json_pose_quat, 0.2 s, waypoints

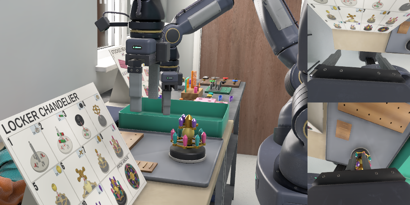R 456 -132 158, 0 0 -100, 38 -92 0, 18. L 400 280 281, 0 0 -100, 0 -100 0, 110. Base. Camera 167 1071 461, 26 -94 -22, -96 -27 2
{"right": {"position": [0.456, -0.132, 0.158], "rotation": [0.001, -0.981, -0.196, 0.000], "gripper": 0.018}, "left": {"position": [0.400, 0.280, 0.281], "rotation": [0.000, 1.000, 0.000, -0.001], "gripper": 0.110}, "base": [0.000, 0.000, 0.000]}

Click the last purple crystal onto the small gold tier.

{"right": {"position": [0.511, -0.118, 0.136], "rotation": [0.000, -0.981, -0.196, -0.001], "gripper": 0.023}}
